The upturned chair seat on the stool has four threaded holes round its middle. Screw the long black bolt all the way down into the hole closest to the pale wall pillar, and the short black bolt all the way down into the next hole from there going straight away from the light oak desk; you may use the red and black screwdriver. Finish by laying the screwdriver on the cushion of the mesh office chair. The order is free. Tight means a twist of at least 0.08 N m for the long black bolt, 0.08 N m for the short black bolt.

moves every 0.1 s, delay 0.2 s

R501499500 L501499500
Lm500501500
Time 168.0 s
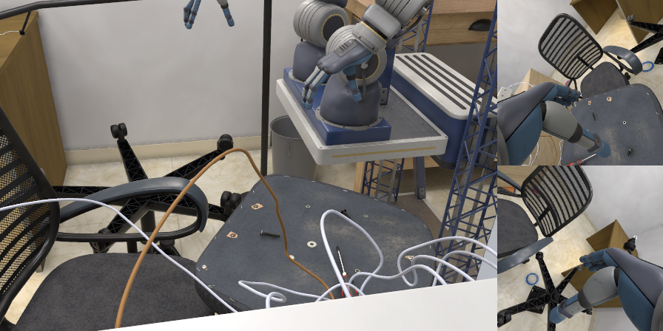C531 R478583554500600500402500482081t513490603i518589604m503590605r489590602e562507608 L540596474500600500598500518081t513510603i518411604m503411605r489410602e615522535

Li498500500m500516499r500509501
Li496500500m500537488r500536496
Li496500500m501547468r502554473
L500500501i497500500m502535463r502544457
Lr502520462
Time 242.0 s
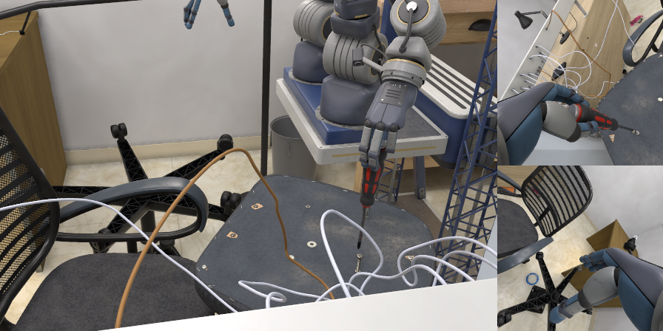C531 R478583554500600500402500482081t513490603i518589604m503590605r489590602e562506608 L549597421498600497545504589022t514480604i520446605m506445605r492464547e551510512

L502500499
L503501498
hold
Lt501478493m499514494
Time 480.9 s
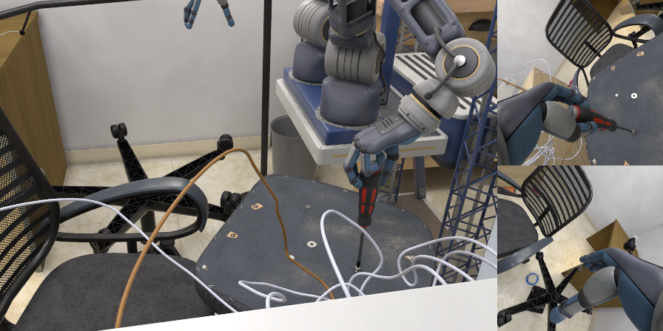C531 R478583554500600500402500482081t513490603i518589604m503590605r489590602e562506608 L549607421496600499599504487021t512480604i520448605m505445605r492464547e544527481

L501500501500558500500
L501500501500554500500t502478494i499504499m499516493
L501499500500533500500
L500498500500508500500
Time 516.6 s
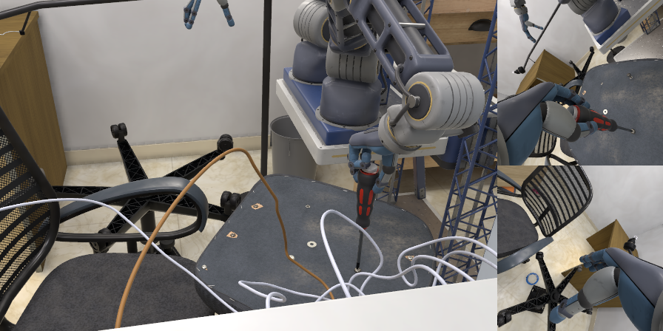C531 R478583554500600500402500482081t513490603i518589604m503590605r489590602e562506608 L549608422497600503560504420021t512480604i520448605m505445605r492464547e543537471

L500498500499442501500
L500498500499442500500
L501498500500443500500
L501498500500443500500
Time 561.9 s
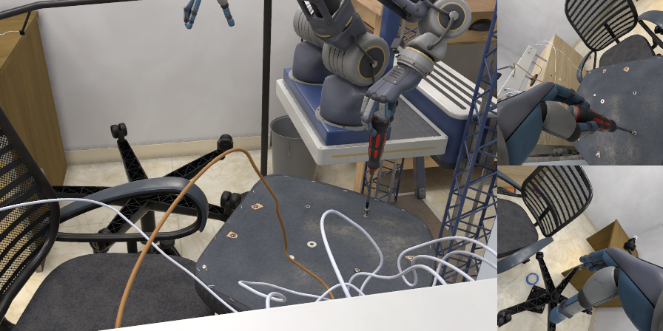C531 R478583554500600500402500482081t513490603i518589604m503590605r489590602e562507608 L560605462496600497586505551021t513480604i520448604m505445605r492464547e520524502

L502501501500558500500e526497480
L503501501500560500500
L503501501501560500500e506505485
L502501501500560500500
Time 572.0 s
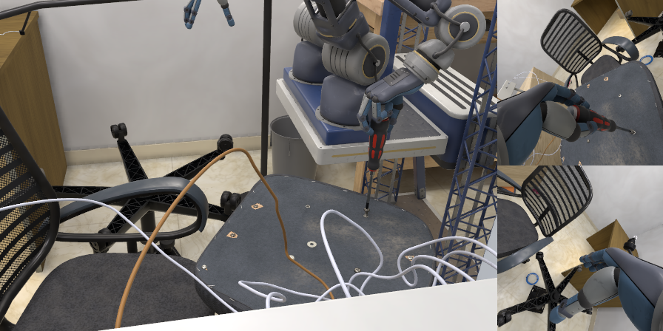C531 R478583554500600500402500482081t513490603i518589604m503590605r489590602e562506608 L560605462496600498593505537020t512479604i520448604m504445605r492463547e519526499

L501501500500523500500e516495490
L502501501501546500500
L502501502500557500500e528494482
L502501502500560501500
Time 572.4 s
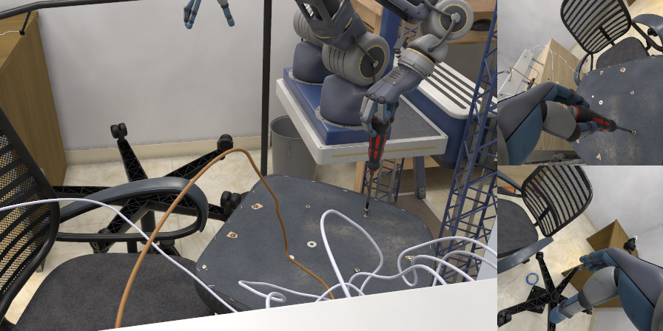C531 R478583554500600500402500482081t513490603i518589604m503590605r489590602e562506608 L560605462496600498594504533020t512479604i520448604m504445605r492463547e523524497

L502501501500560501500e509504487
L503501500500560500500
L502501500500560500500
L502501500500560500500e493500504
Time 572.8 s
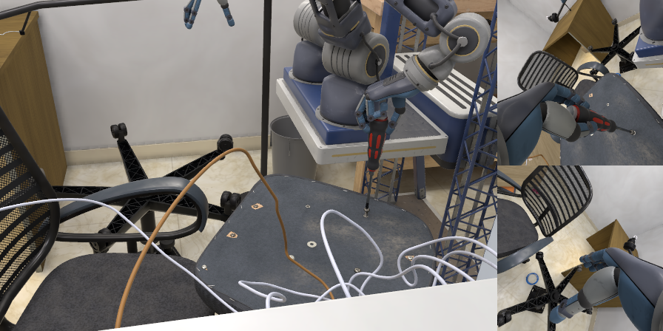C531 R478583554500600500402500482081t513490603i518589604m503590605r489590602e562506608 L561605463496600502586504449020t512479604i520448604m504445605r492463547e528525493

L502501499500560500500
L502501499501556500500
L501500499501536500500
hold
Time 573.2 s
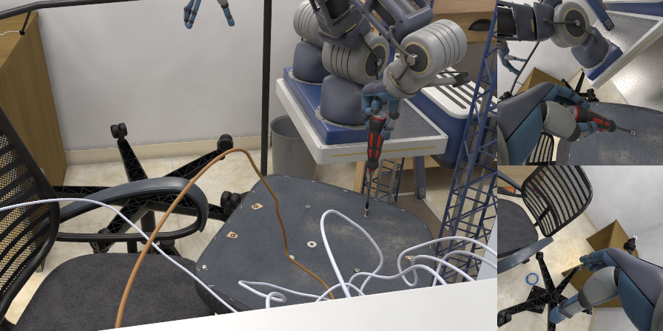C531 R478583554500600500402500482081t513490603i518589604m503590605r489590602e562506608 L562605463499600504517504402020t512479604i520448604m504445605r492463547e525523497

hold
L501499500
L501498500500497501500
L501498501500477501500
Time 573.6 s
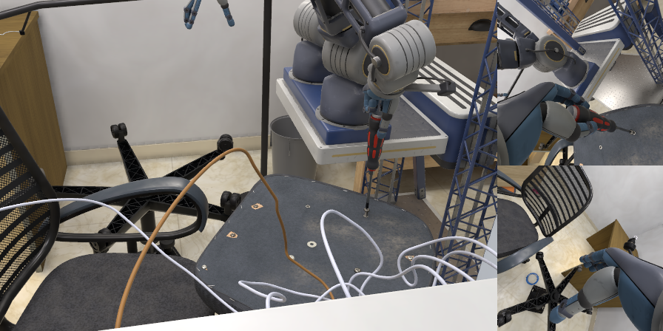C531 R478583554500600500402500482081t513490603i518589604m503590605r489590602e562506608 L562605463500600504497504400020t512479604i520448604m504445605r492463547e525523498

L500498501500455500500
L500499501500444501500
L500499501500442501500e506504490
L499499501500442501500
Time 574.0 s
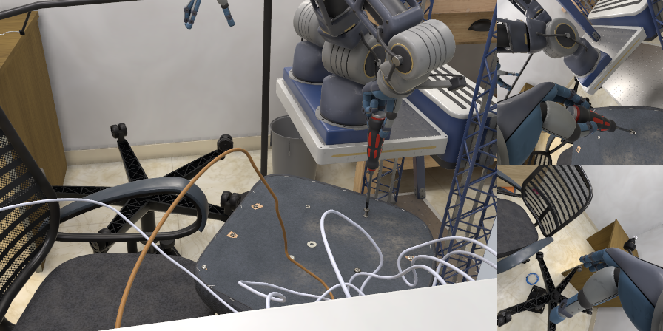C531 R478583554500600500402500482081t513490603i518589604m503590605r489590602e562506608 L561605463498600504541504409020t512479604i520448604m504445605r492463547e528524494

L499499500500443501500e499499503
L499499500500443500500
L499499500500443500500e487499513
L499499499500442501500
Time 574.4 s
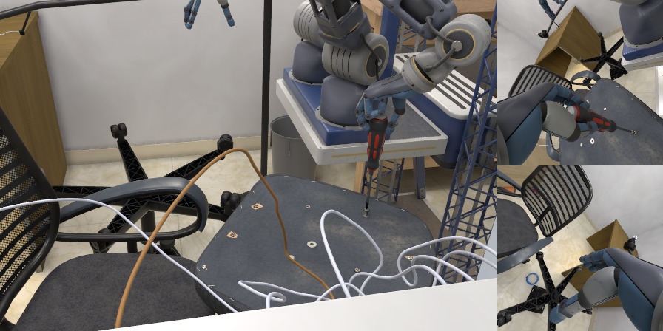C531 R478583554500600500402500482081t513490603i518589604m503590605r489590602e562506608 L561605463495600500596504473020t512479604i520448604m504445605r492463547e527524494

L500499499500446501500e469509516
L500500500499467500500
L500501500499493500500
L501501500500523500500
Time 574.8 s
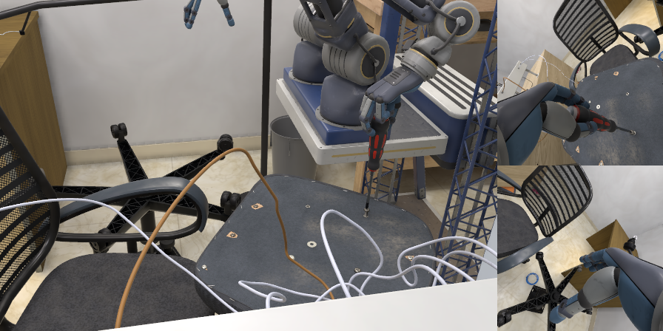C531 R478583554500600500402500482081t513490603i518589604m503590605r489590602e562506608 L560605462496600497586505550020t512479604i520448604m504445605r492463547e517527500

L502501501500546500500e530490484
L502501502500557500500
L502501502500559500500e518500483
L502501501500560500500
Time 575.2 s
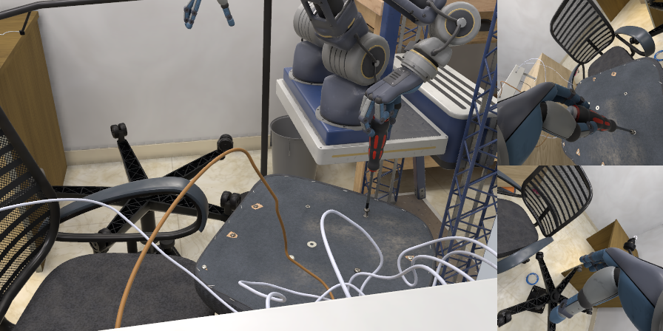C531 R478583554500600500402500482081t513490603i518589604m503590605r489590602e562506608 L560605463496600498599504512020t512479604i520448604m504445605r492463547e526524496

L502501500500560500500
L503501500500559500500e497504497
L503501500501559500500
L502501500501560500500
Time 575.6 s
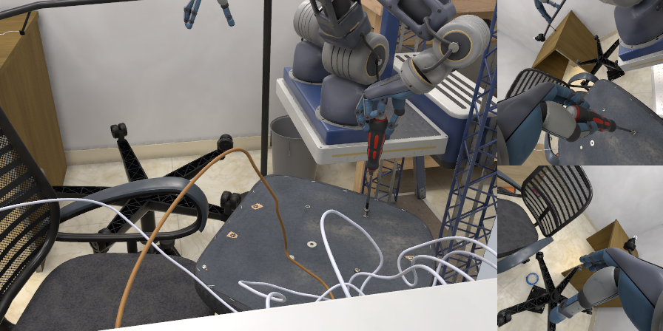C531 R478583554500600500402500482081t513490603i518589604m503590605r489590602e562506608 L561605463497600502573504432020t512479604i520448604m504445605r492463547e528525493

L501500499501556500500
L501499499501535500500
L501498499500510501500
L500498501500479501500
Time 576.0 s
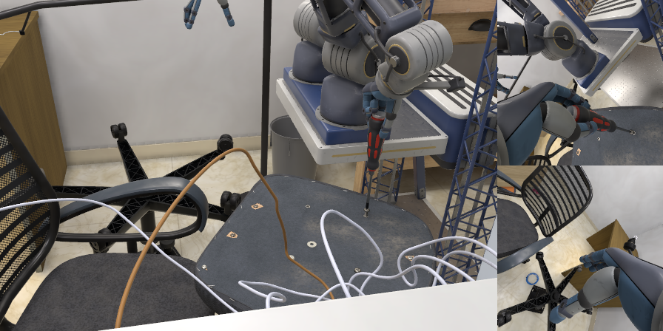C531 R478583554500600500402500482081t513490603i518589604m503590605r489590602e562506608 L562605463500600504501504400020t512479604i520448604m504445605r492463547e525523498

L500499502500454500500
L500499501500444500500e505507484
L499499501500443501500
L499499501500443501500
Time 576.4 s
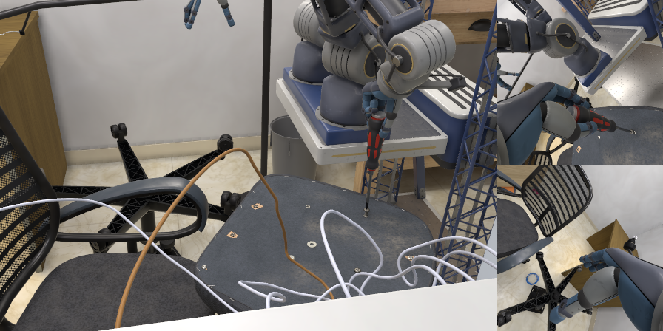C531 R478583554500600500402500482081t513490603i518589604m503590605r489590602e562506608 L561605463498600504541504409020t512479604i520448604m504445605r492463547e527525493

L500499500500442501500e500498503
L499499500500442500500
L499499500500443500500e486499513
L499499499500443501500
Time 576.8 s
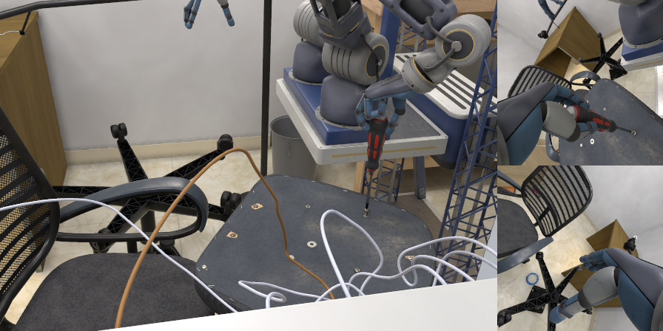C531 R478583554500600500402500482081t513490603i518589604m503590605r489590602e562506608 L561605463496600501596504473020t512479604i520448604m504445605r492463547e527524494

L500499499499446501500e469509516
L500500500499466500500
L500501500500492500500
L501501500500523500500
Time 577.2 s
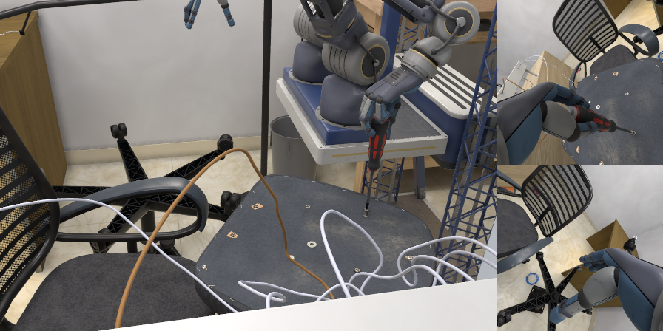C531 R478583554500600500402500482081t513490603i518589604m503590605r489590602e562506608 L560605462496600496586505550020t512480604i520448604m504445605r492463547e517527500

L502501501500547500500e531490485
L502501501500558500500
L502501502500560500500e518500483
L502501501500559500500
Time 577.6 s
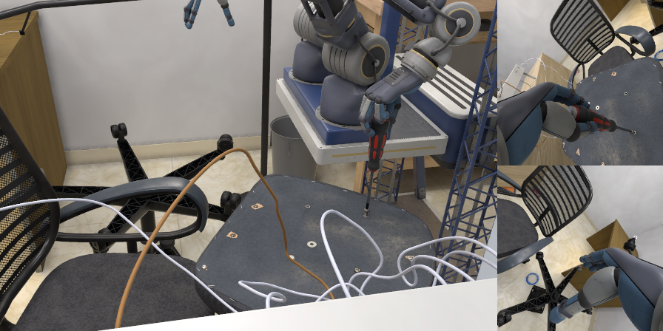C531 R478583554500600500402500482081t513490603i518589604m503590605r489590602e562506608 L560605463496600499599504512020t512479604i520448604m504445605r492463547e526524496

L503501500500559501500
L503501500501560501500e497504497
L502501500500560500500
L501501500500560500500
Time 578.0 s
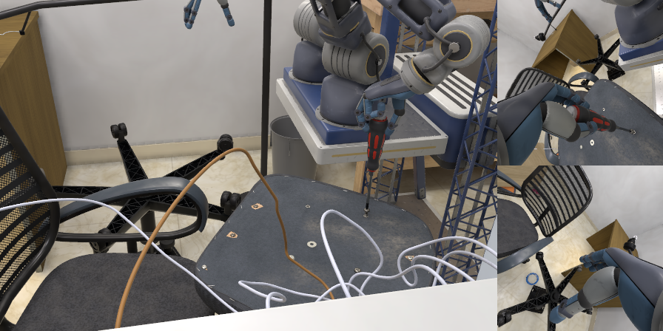C531 R478583554500600500402500482081t513490603i518589604m503590605r489590602e562506608 L561605463496600502573504432020t512479604i520448604m504445605r492463547e528525493

L502500499501556500500
L501500499501536500500
hold
L501500500
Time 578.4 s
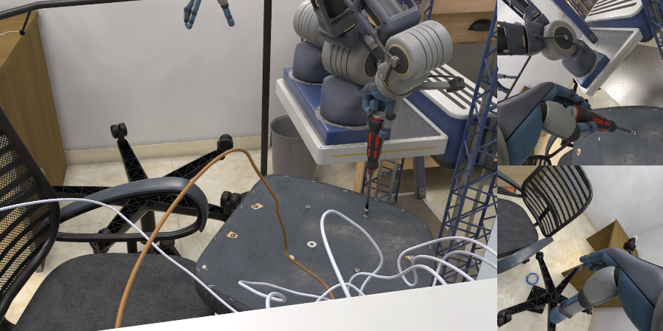C531 R478583554500600500402500482081t513490603i518589604m503590605r489590602e562506608 L562605463500600504501504400020t512480604i520448604m504445605r492463547e526523498

hold
hold
L501499500
L501498500500497500500
L500498501500476500500
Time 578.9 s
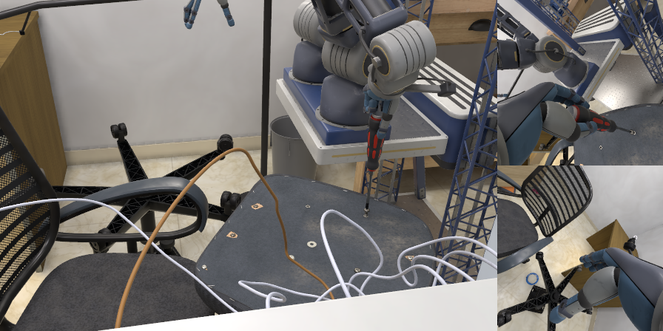C531 R478583554500600500402500482081t513490603i518589604m503590605r489590602e562506608 L562605463500600505496505400020t512479604i520448604m504445605r492463547e526523498

L500499502500454501500e503507484
L500499501500444501500
L499499501500442501500
L499499501500442501500
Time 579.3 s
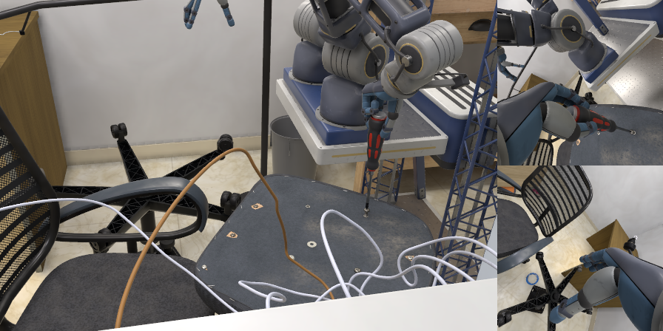C531 R478583554500600500402500482081t513490603i518589604m503590605r489590602e562506608 L561605463497600504550504414020t512479604i520448604m504445605r492463547e527525493

L499499501500443500500e500498503
L499499500500443500500
L499499499500443501500e487499513
L500499499499442501500e477504516
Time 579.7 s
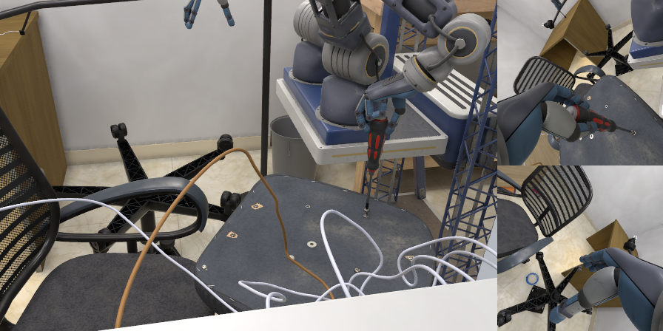C531 R478583554500600500402500482081t513490603i518589604m503590605r489590602e562506608 L560605463496600500598504483020t512479604i520448604m504445605r492463547e527524494

L500499499500446500500
L500500500500467500500
L501501500500493500500
L501501501500523500500e516495490
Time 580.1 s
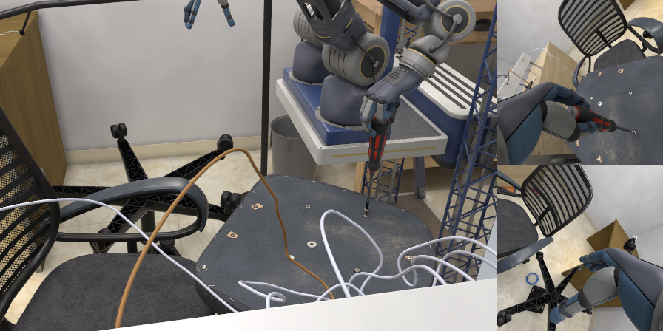C531 R478583554500600500402500482081t513490603i518589604m503590605r489590602e562506608 L560605462496600497585505553020t512480604i520448604m504445605r492463547e517527500

L501501502500546500500
L502501501500557500500e527495482
L502501501500560501500
L502501501500560501500e509503487
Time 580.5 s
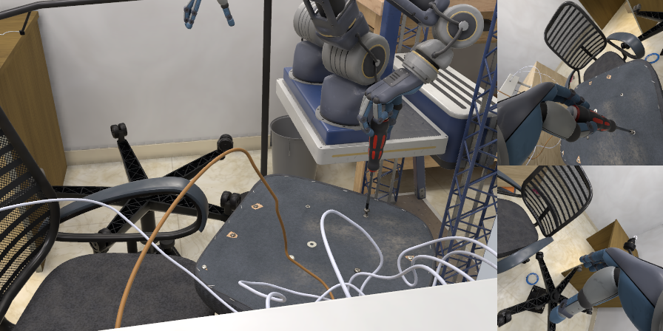C531 R478583554500600500402500482081t513490603i518589604m503590605r489590602e562506608 L560605463496600499600504501020t512479604i520448604m504445605r492463547e526524496

L503501501500560500500
L503500500500560500500
L502501500500559501500e493501504
L501501499501559500500
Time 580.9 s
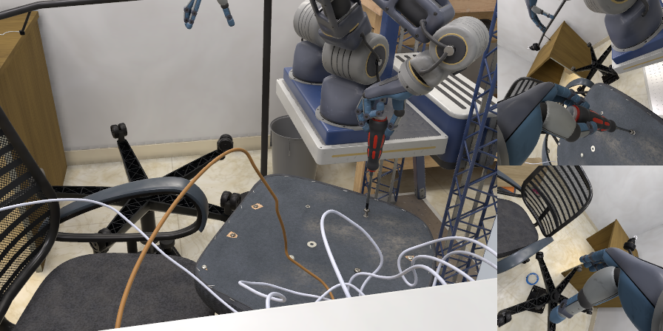C531 R478583554500600500402500482081t513490603i518589604m503590605r489590602e562506608 L561605463497600503565504424020t512479604i520448604m504445605r492463547e528525493

L502500499501556500500
L501499499500536500500
L501498500500510500500
L501498501500479500500
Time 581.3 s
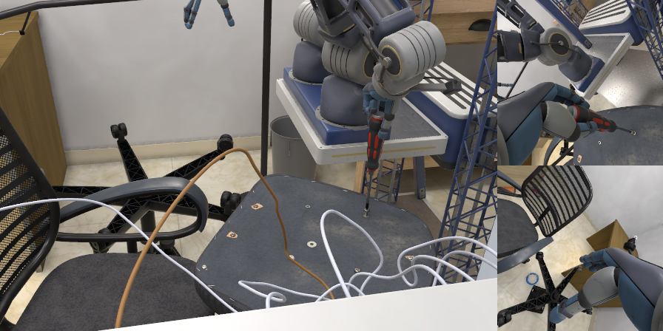C531 R478583554500600500402500482081t513490603i518589604m503590605r489590602e562506608 L562605463500600504498504400020t512479604i520448604m504445605r492463547e525523498

L500499501500454501500
L499499501500444501500
L500499501500442501500e505503490
L500499501500442501500
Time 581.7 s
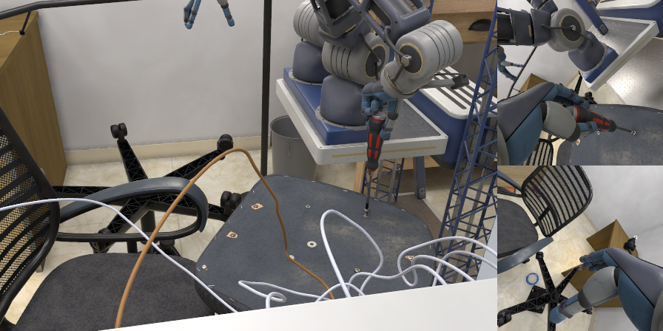C531 R478583554500600500402500482081t513490603i518589604m503590605r489590602e562506608 L561605463498600503551504414020t512480604i520448604m504445605r492463547e528524494

L499499500500443501500
L499499500500443500500e495497509
L499498500500442500500e485500513
L499499499500442501500
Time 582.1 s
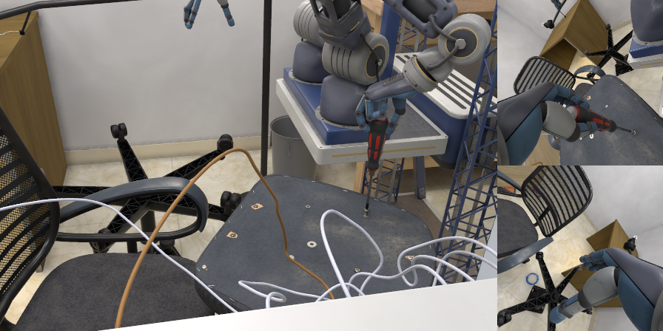C531 R478583554500600500402500482081t513490603i518589604m503590605r489590602e562506608 L561605463496600500598504483020t512479604i520448604m504445605r492463547e527524494

L500499499499447501500e470509516
L500500499499467500500
L500501500500492500500
L501501501500523500500
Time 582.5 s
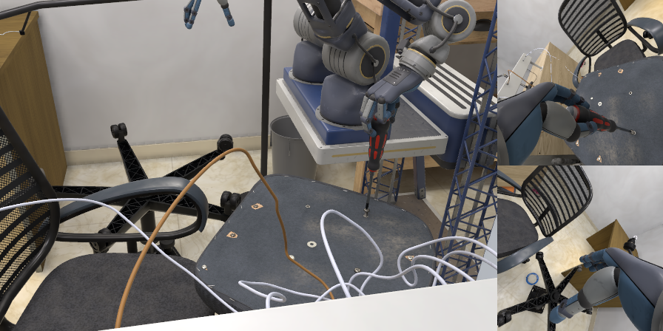C531 R478583554500600500402500482081t513490603i518589604m503590605r489590602e562506608 L560605462496600496585505553020t512480604i520448604m504445605r492463547e517527500

L502501502500547500500e530490485
L502501501500557500500
L502500501500559500500e518500484
L502501501500560500500
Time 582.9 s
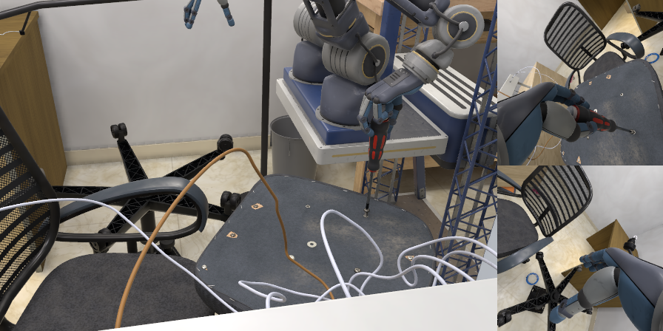C531 R478583554500600500402500482081t513490603i518589604m503590605r489590602e562506608 L560605463496600499600504501020t512480604i520448604m504445605r492463547e526524496

L502501501500559500500
L503500500500559501500t497478493i499504500m501516493e497504497
L502500500501559500500
L502501499501559500500
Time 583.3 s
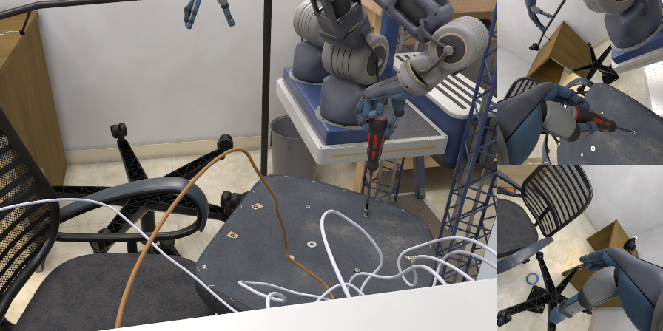C531 R478583554500600500402500482081t513490603i518589604m503590605r489590602e562506608 L561605463497600502565504424020t512480604i519448605m504445605r492463547e528525493

L502501499500555500500
L501500499500535500500
L500500500500514500500
Lt500478492i499503498m499515493
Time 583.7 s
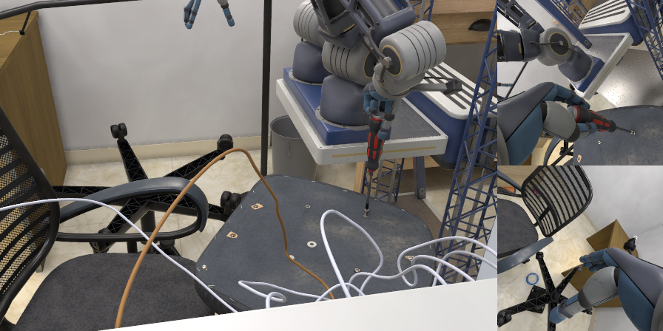C531 R478583554500600500402500482081t513490603i518589604m503590605r489590602e562506608 L562605463500600504498504400021t510480604i519449605m506445605r492463547e526523498

hold
hold
L501499500
L501498501501496500500t501477493
L500498501500476500500
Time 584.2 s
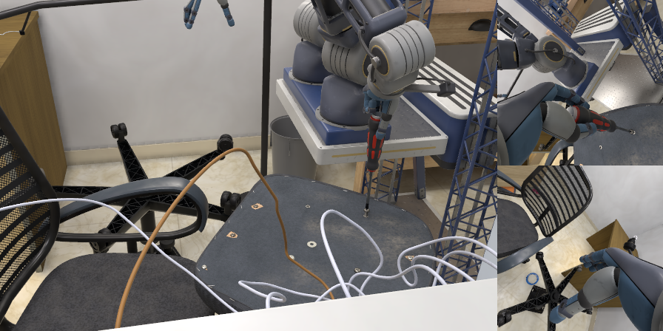C531 R478583554500600500402500482081t513490603i518589604m503590605r489590602e562506608 L562606463500600504496504400021t510480604i519449604m507445605r492463547e525523498

L500498501500454501500
L500499501500444501500e506506484
L500499501500442500500t502477493
L499499501500442500500
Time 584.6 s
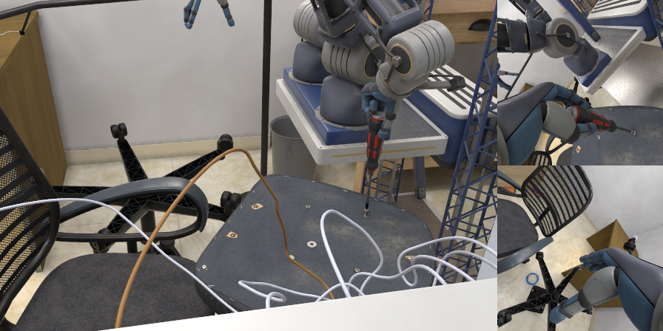C531 R478583554500600500402500482081t513490603i518589604m503590605r489590602e562506608 L561605463498600504541505409021t510480604i519449604m507445605r492463547e527525493

L499499501500442501500e501497504
L499499500499443501500
L499499499499443500500t503477493e487499513
L500499499500442500500
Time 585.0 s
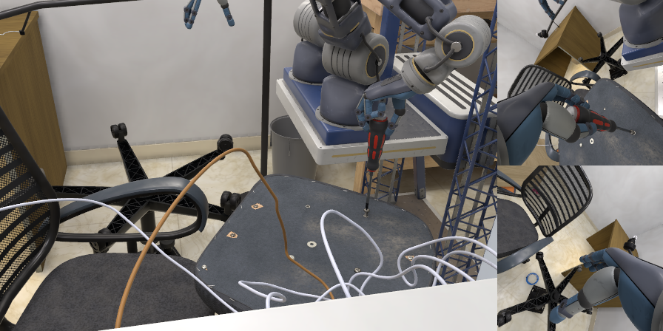C531 R478583554500600500402500482081t513490603i518589604m503590605r489590602e562506608 L560605463495600501596505473021t510480604i519449604m507445605r492463547e528524495

L500499500500446501500e469510516
L500500500500467501500
L501501500500493500500
L501501500500523500500
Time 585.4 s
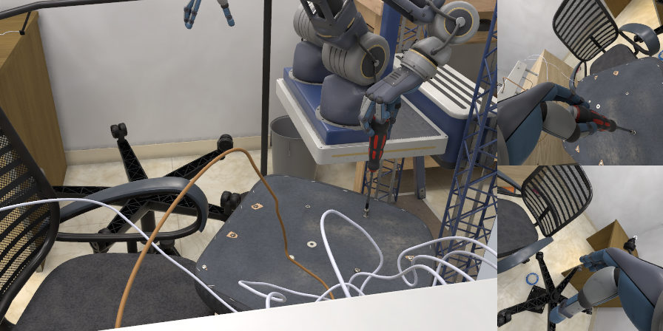C531 R478583554500600500402500482081t513490603i518589604m503590605r489590602e562507608 L560605462496600497586505551021t511480604i519448604m507445605r492463547e517527500

L501500501500546500500e529490485
L502500502500557500500
L502500502500559500500e517500484
L503500501500559500500t503477493m498516493
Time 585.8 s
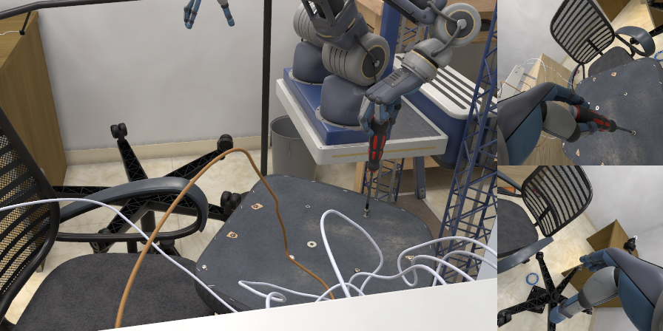C531 R478583554500600500402500482081t513490603i518589604m503590605r489590602e562506608 L560606463495600499599505512021t512480604i519448604m507445605r492463547e527524496

L503500500500559500500e501504492
L502500500500558500500
L502500500500558500500
L502500500500558500500
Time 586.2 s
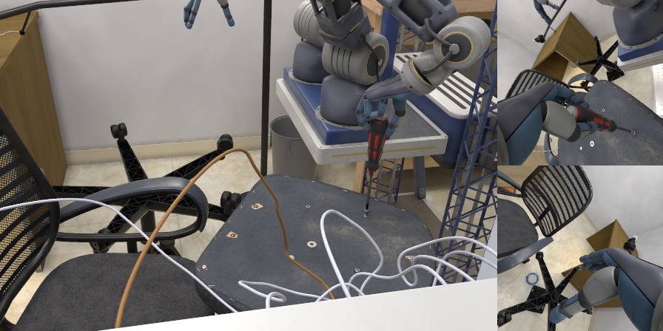C531 R478583554500600500402500482081t513490603i518589604m503590605r489590602e562506608 L561606463496600503572504430021t513480604i519448604m506445605r492464547e528525492

L502500499500554500500e490497516
L501499499500533500500
L500498500500507500500
L500498501500477500500
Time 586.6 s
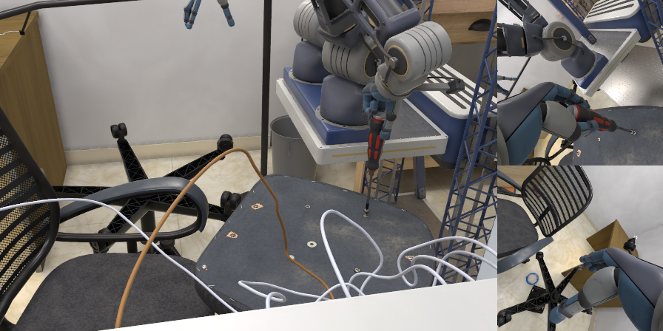C531 R478583554500600500402500482081t513490603i518589604m503590605r489590602e562506608 L562606463499600505499505400021t514479604i519447604m506445605r492464547e525523498

L500498502500454500500
L500499502500444500500t500478492m499516492
L500499501500442500500
L500499500500442501500e505500496
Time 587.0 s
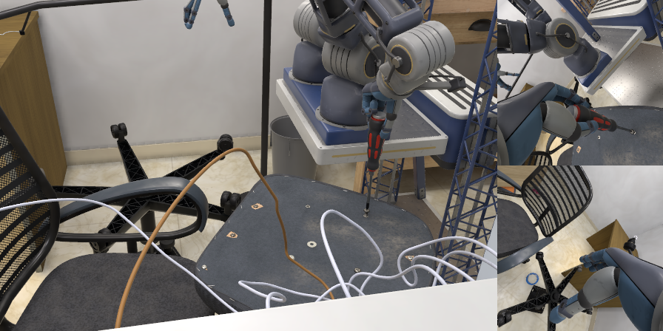C531 R478583554500600500402500482081t513490603i518589604m503590605r489590602e562506608 L561605463498600504540504409021t514479604i519447604m506445605r492464547e527525493

L499499500500442501500
L499499500500442500500e494497509
L499499500500442500500
L500499500500443500500e477503517
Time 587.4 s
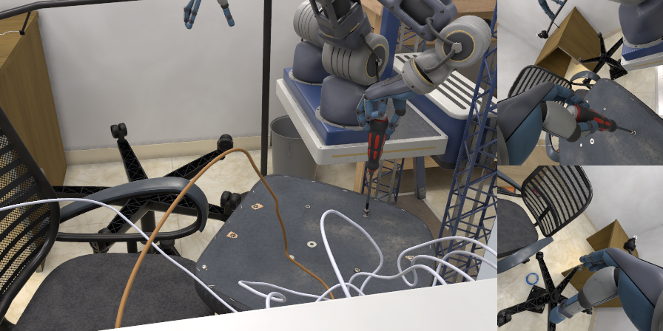C531 R478583554500600500402500482081t513490603i518589604m503590605r489590602e562506608 L560605463495600501596505473021t514480604i519447604m506445605r492464547e527524494

L500499499500447500500
L500500499499467500500
L501501500499492500500
L501501501500522500500t499478493i500504499e516495490
